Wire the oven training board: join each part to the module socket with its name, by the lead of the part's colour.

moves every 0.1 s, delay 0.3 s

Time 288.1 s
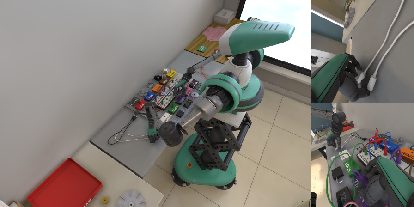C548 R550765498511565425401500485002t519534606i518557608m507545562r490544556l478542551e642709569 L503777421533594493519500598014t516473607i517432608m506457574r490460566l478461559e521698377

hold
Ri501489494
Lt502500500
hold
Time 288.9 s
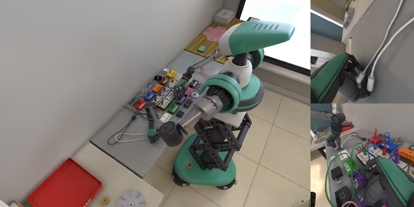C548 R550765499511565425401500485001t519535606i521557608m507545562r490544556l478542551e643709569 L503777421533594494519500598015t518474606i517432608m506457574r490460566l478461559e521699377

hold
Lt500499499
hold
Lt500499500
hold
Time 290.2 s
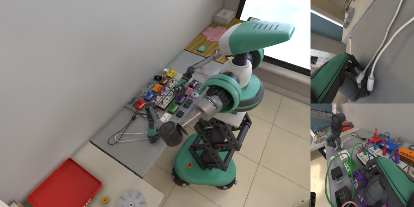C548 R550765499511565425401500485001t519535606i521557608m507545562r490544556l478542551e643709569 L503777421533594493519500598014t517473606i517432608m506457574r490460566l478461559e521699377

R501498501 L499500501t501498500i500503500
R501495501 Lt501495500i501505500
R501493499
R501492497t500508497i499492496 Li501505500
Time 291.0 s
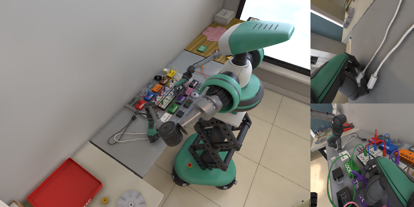C548 R551763498511565425401500485001t517535606i519558608m507545562r490544556l478542551e643707570 L502777421533594493519500598007t517469606i518438608m506457574r490460566l478461559e521699377

Lt501496498i501506498m500500497r500500497l501500498
Lt501491496i501510496m500500497
Lm500500497r500500497l501499497
Lt501493498i501506498m500500497r500500497
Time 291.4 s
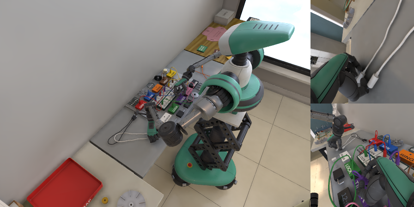C548 R551762498511565425401500485002t517535606i518558609m507545562r490544556l478542551e643707570 L502777421533594493519500598005t517469606i518440607m506457574r490460565l478461559e521699378

Lm500500497r500500497l501500498
L500499500t501493497m500500497r500500497l500500498
L500497500m500500497l500500498
L500494500m500500497r500499497l500500498
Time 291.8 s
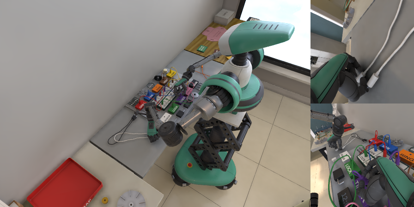C548 R551762498511565425401500485002t517535606i518558609m507545562r490544556l478542551e643707570 L502777421533594493519500598002t517467606i519443607m506457570r490460562l479460556e521699378

L500494500
Lm500499498r500499498l500499498
hold
hold
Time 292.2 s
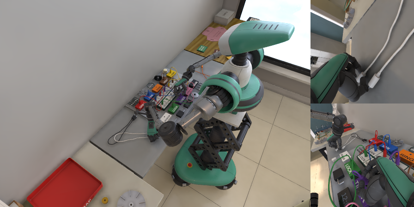C548 R551762498511565425401500485002t517535606i518558609m507545562r490544556l478542551e643707570 L502776421533594493519500598002t518466606i518442607m506457566r490459559l479460554e521698377

R502503499 Lm500499499r499499499l500499499
R503505497
R502507497
R499506497
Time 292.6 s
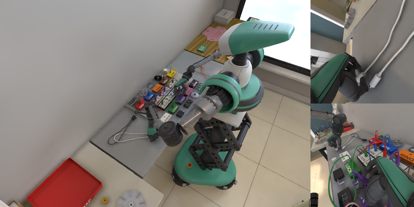C548 R551762498511565425401500485002t517535606i518558609m507545562r490544556l478542551e643707570 L502775421533594493519500598002t518466606i518442607m506456564r490459557l478459552e521698377

R498505498
R498504499
R499504501501500500500
R500503502
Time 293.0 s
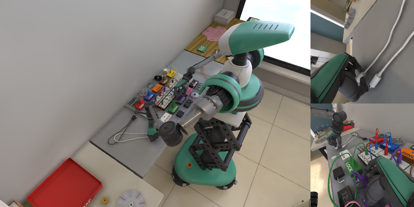C548 R551765497511565425401500485002t517535606i518558609m507545562r490544556l478542551e643709569 L502775421533594493519500598003t518466606i518442607m506455563r490458556l478458551e521698377

R500502504502500500500t500507497i501492496
R500502505503500500500t500508496
R499502506504500500500t500509496i502490495
R500502506504500500500t500510495i502489494
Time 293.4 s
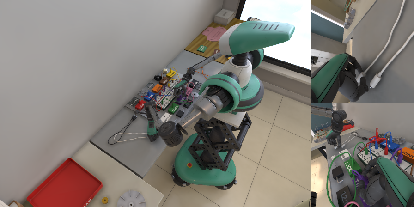C548 R551766497511566426401500485002t518535606i518558608m507545562r490544556l478542551e642709569 L502776421533594493519500598003t518466606i518442607m506455563r490458556l478458551e521698377

Rt500512495
hold
hold
R501502504504500501500
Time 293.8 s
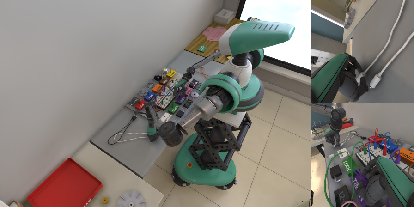C548 R550766499511569429401500485002t519535606i518558608m507545562r490544556l478542551e642707569 L502776421533594493519500598003t518466606i518442607m506455563r490458556l478458551e521698377

R501501504508500502500e497489505
R501502503507500501500
R501504502
R501505501 L500500500
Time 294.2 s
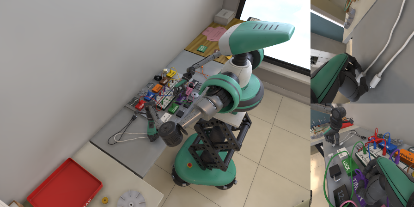C548 R550766499510573432401500485001t519535606i518558609m507545562r490544556l478542551e642705570 L502776421533594493519500598003t518466606i518442607m506455563r490458556l478458551e521698377

R501505501
hold
hold
hold
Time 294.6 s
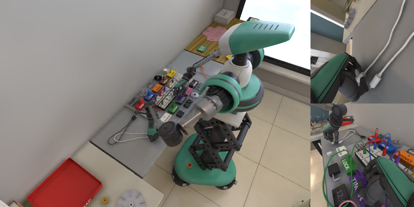C548 R550766499510574434401500485001t519535606i518558609m507545562r490544556l478542551e641704571 L502776421533594493519500598003t518466606i518442607m506455563r490458556l478458551e521698377

R501503502t500510495i502489494m500500501r500499501l500500501
R502501502502500500500t499504498i501495497m500499505r500498503
R502501502507500501500t499498501i500502499m500498508r500499505l501498504
R501501502512500501500t499495501i500505499m500500506r500498505l501497507
R501500501516500502500t499495502m500500503
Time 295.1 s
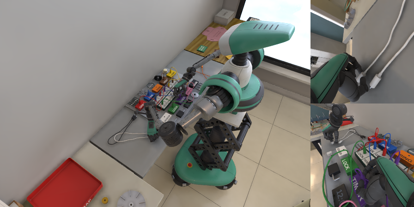C548 R550766499510575434401500485001t519535606i518558609m507545563r490543556l478542551e641704571 L502776421533594493519500598003t518466606i518442607m506455563r490458556l478458551e521698377

R500498500517500503500t499497500i499504500m500500505r500500502
R500493499517500503500t499500499i499501500r500500502l500500502
R500488499517500503500r500500502
R500484499517500503500i500499500r500500502
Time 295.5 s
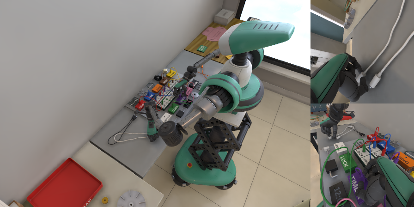C548 R551767500509583445401501485007t518531607i518563608m507544570r490541562l479539557e640702572 L502776421533594493519500598003t518466606i518442607m506455563r490458556l478458551e521698377

R499483500516501503500r500500502
R499488500513500502500
R500495500509500501500
hold
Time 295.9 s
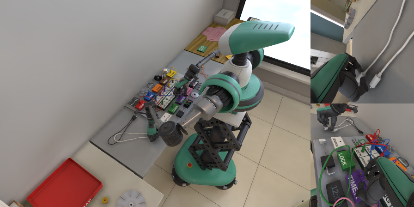C548 R551763501505595469401500485007t517531606i518564608m507543574r490541565l478539559e637702572 L502776421533594493519500598003t518466606i518442607m506455563r490458556l478458551e521698377

hold
hold
R500500497505500501500
R499499494510500502500t501503499i501497499m500500499r500500499l500500499
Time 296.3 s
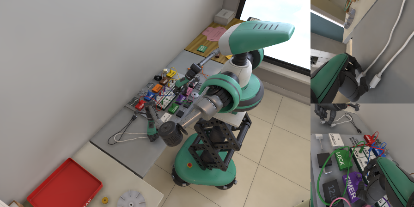C548 R550761501504598480401501486007t517531606i518564608m507543574r490541566l478539559e636702571 L502776421533594493519500598003t518466606i518442607m506455563r490458556l478458551e521698377

R500500494513500502500t500502500i500498500m500501500r500500501l501500500
R500502497513500502500t500504500i500495500e485503496
R500504499
R500504501503500501500
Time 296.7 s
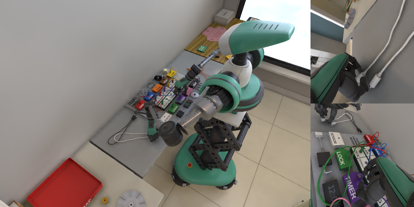C548 R550761500502599488401500486005t517532606i518562607m507543574r490541565l478539559e632704570 L502776421533594493519500598003t518466606i518442607m506455563r490458556l478458551e521698377

R501505503t500502500i500498500
R501505504t501501499i501497499m500500499r500500499
R501506503t500499500i500499500m499500500
R501509502t500501499i500497499m500500499
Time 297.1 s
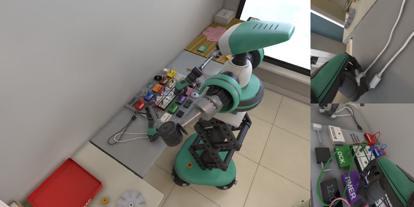C548 R550762500501600498401500486001t517535606i518558608m507544574r490541566l479539559e630704570 L502776421533594493519500598003t518466606i518442607m506455563r490458556l478458551e521698377

R501512501i500497499m500500498r500500498l500501498
R501514502m500500497r500500497l500500498
R501514502t501502501m500500497l500500498
Rt501502501i501496500m500500497r500500497l500500498
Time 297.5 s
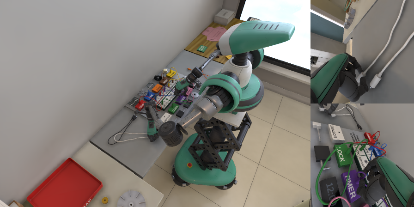C548 R550763501500600497401499485000t517536604i519557606m506544573r490541566l479539559e631705569 L502776421533594493519500598003t518466606i518442607m506455563r490458556l478458551e521698377

hold
Rt501504501i501494500m500500498r500501498l500501498
hold
Rt501505500i501493499m500500498r500501498l500501498 L499495500
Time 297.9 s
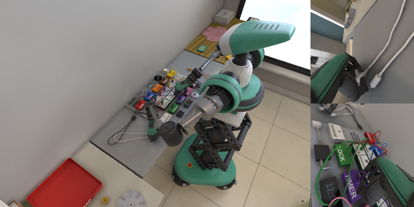C548 R550764501499600497401499485000t517536603i519557605m506544570r490541562l479539556e631705569 L503775421533594493519500598003t518466606i518442607m506455563r490458556l478458551e521698377

R502512501 L499487500
R502509501t500504500i500495499 L498481501501502500500
R502502500t500498503i499502501m500500502r500500502l500500502 L498482501503506499500t500493496i501506498r500499499
R501497502t500491503i498511502m500500506r499500504l501498503 L498487501505511499500
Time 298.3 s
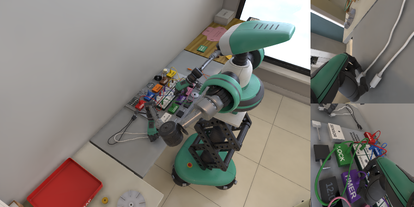C548 R550764501499600497401499485000t518536603i520557606m506544567r490542560l479541554e631705569 L503774421533594493519500598003t518466606i518442607m506455563r490458556l478458551e521697376

R500496504t500489503i498513502m500500507l500499502 L498493501507516499500
R499492507t500494502i499505502r500500502l500500502 L498495501508518500500
R499486509t500497501i499502501r500500502l500500502 L498496501508519500500
R498477513t500499500l501499503 L497494500508519501500
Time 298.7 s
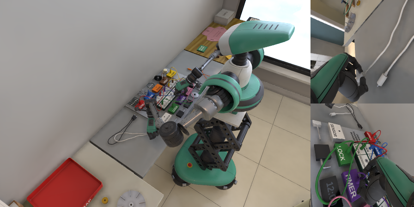C548 R550764502501600498401500485007t517531606i518563607m507544571r490541562l479539556e632705570 L502768421533594494530495595002t517466606i518442608m506455563r490457556l478458551e522693373

R498468519499500501500l500500502 L495493501508518502500
R500464525497502504500r500499501l500500501 L494491501508518503500
R506466530493505508500 L495490502508518504500
R513475533489508512500r500499501 L495487501509518504500
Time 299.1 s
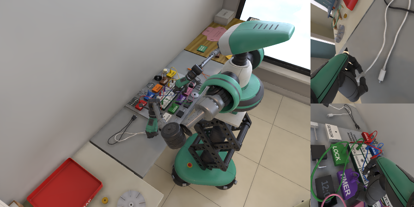C548 R550759505500600498401500485014t517527607i517567608m507544574r490542564l479539558e633702571 L501767422532595496551486585002t517466606i518442608m506455563r490457556l478458551e524690369

R520486535488509513500 L494485501509518505500
R527497537489509512500 L492483501508518506500
R532504541490508511500 L491481502508517506500
R535508544491508509500 L490479502509517507500
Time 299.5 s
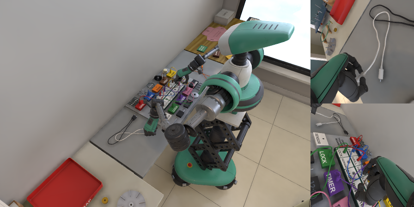C548 R551746516490599489401489492014t517527606i517567608m507544574r490541566l478539559e648693575 L498763423527596499571480568002t517466606i518442608m506455563r490457556l478458551e527683363

R536509545493507507500 L490476502509517507500
R536508545495507505500 L489473502508517508500t501493496i501507497
R535508545496506503500 L488470502508516509500e525478486
R533507545498505502500 L488467501508515510500
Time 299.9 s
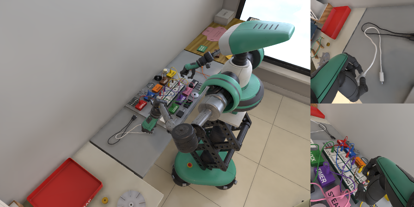C548 R565746534471593477404472509014t517527606i517567608m507544574r490540566l478539559e679677568 L494754424518598506589481542002t517466606i518442608m506455563r490457556l478458551e536671354

R532507545500505500500 L487463501509515511500
R531507545502505499500 L486459501508515512500
R531507545504504497500 L485456502508514513500t501492495i501508496
R529507546506504496500 L485453502507513514500
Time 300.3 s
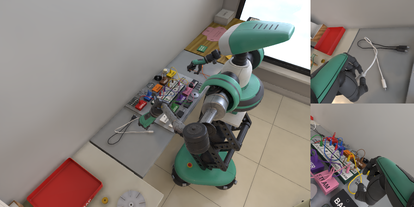C548 R578749551465590476407468518014t517527606i517567608m507544574r490540566l478539559e689667561 L489742425508599513597490520002t517466606i518442608m506455563r490457556l478458551e547662349

R528507546507503494500 L484450502507512515500i502508495
R527506547509503493500 L485447501505511515500t502491495i502509495e528492494
R527506547511502492500 L485445501504510516500
R525505545513502491500 L486445500503509517500
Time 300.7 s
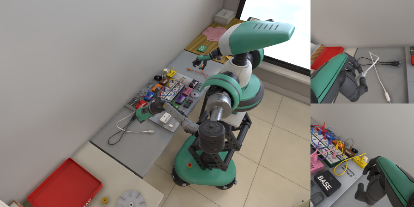C548 R590752568467593482407470521014t517527606i517567608m507544574r490540566l478539559e691661558 L483726426495597522600504502002t517466606i518442608m506455563r490457556l478458551e556656346

R523506541515502490500 L487445500502507517500
R518506535516502489500 L489445500500506517500
R514509529517502489500 L490444501498505517500
R510514521517501489500 L491444500496503517500
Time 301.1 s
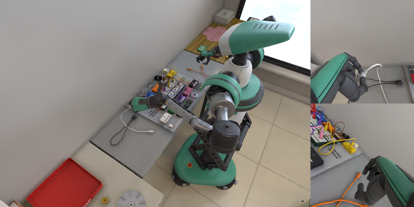C548 R601755587477597497405478521014t517527606i517567608m507544574r490540566l478539559e689656558 L477704426478593530596527489002t517466606i519443608m506455563r490457556l478458551e566653344

R506519515517500489500 L493444500494502517500
R504522510517500489500 L494444500492501518500
R501523505517500490500 L495445500491500517500
R499521501514500492500 L496446500489499517500e493500501
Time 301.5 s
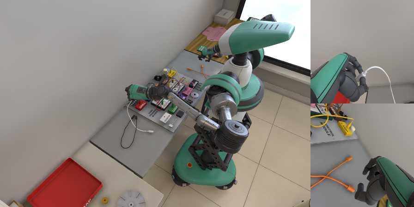C548 R609760601494597522402490518014t517527606i517567608m507544574r490540566l478539559e688656560 L472678426456585530584550481002t517466606i519443608m506455563r490457556l478458551e571652344

R499519499509500495500 L497448499488499516500
R500514500504500497500 L497450499486499515500
L498452500485498514500
L499454500485498513500
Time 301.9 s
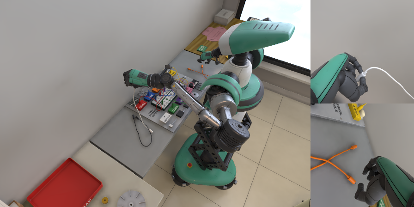C548 R610767603505592540401498517014t517527606i517567608m507544574r490540566l478539559e687662562 L470658426439577520572564474002t517466606i519443608m506455563r490457556l478458551e570651344

R500500500 L499457500484498513500
L499461499484498512500
L500465499483498511500
L501468499482499510500
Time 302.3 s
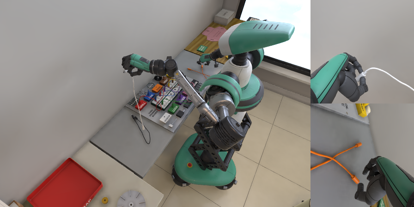C548 R610771603508590543401500517014t517527606i517567608m507544574r490540566l478539559e686665563 L469638425424565504559571462002t517466606i519443608m506455563r490457556l478458551e566648346

L501471500482499510500
L501474500482498509500e507481508
L501477500482498508500
L501483500485499506500
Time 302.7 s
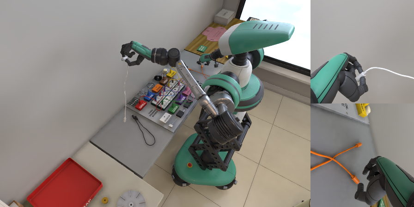C548 R610771603508590543401500517014t517527606i517567608m507544574r490540566l478539559e686665563 L468622423414550486548568445002t517466606i519443608m506455563r490457556l478458551e564641349

L501491500
hold
hold
hold
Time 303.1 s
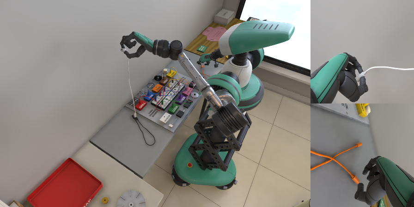C548 R610771603508590543401500517014t517527606i517567608m507544574r490540566l478539559e686665563 L469613423410536474543559432002t517466606i519443608m506455563r490457556l478458551e567636352

hold
Le497503499
L500499500e484514495
Le471525493
